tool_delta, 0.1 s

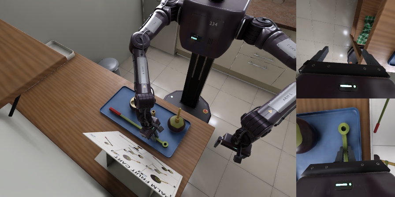R 14 861 343, 27 94 -20, -58 0 -81, 13. L 371 821 255, 0 100 0, -86 0 50, 110. Base. Camera 881, -2 82 58, 100 3 0

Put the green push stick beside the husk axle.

R514500462500500500488 L500500500 B500500500
